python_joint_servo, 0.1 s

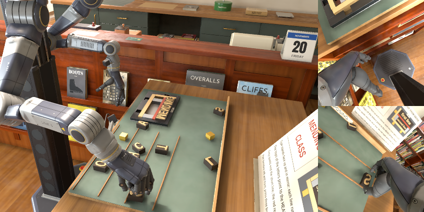R joints 78 43 -69 77 52 -57 -20, 514 -437 49, 3 0 -100, 100 8 3, 32, tips 15 15 124, 15 79 125, 6 43 74, -10 40 66, -22 40 59. L joints 20 -42 -15 125 -1 -80 1, 164 125 -9, -52 -22 -82, -84 -4 54, 96, tips 15 12 123, 21 -106 124, 4 -106 125, -13 -107 122, -28 -104 102. Torso joints 672. Base. Camera 707 -953 645, -22 83 -51, 96 27 3
right.servo_j([1.370, 0.745, -1.207, 1.346, 0.905, -0.999, -0.356])
right.gripper.move(0.032)
right.move_thumb(0.015, 0.015, 0.124)
right.move_index(0.015, 0.079, 0.125)
right.move_middle(0.006, 0.043, 0.074)
right.move_ring(-0.010, 0.040, 0.066)
right.move_little(-0.022, 0.040, 0.059)
left.servo_j([0.344, -0.737, -0.267, 2.180, -0.009, -1.394, 0.009])
left.gripper.move(0.096)
left.move_thumb(0.015, 0.012, 0.123)
left.move_index(0.021, -0.106, 0.124)
left.move_middle(0.004, -0.106, 0.125)
left.move_ring(-0.013, -0.107, 0.122)
left.move_little(-0.028, -0.104, 0.102)
torso.move(0.672)
base.move(0.000, 0.000, 0.000)

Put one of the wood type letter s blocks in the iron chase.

right.servo_j([1.370, 0.728, -1.211, 1.329, 0.899, -0.978, -0.372])
right.move_index(0.015, 0.078, 0.125)
right.move_middle(0.006, 0.044, 0.074)
right.move_little(-0.021, 0.040, 0.058)
base.move(0.000, 0.000, -0.001)
